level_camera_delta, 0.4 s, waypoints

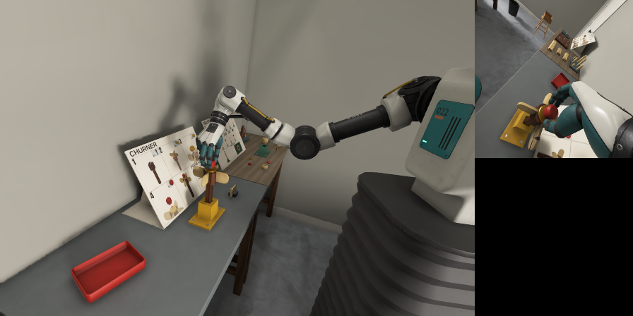R -59 324 717, -1 100 0, -39 0 -92, 34, tips 17 23 125, 25 72 125, 6 73 125, -10 43 56, -22 42 51. Base. Camera 563, 4 38 92, 99 -11 0

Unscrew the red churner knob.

R500501500499597499501t499498500i499500500m500499500r500497507l500498506 B500500500
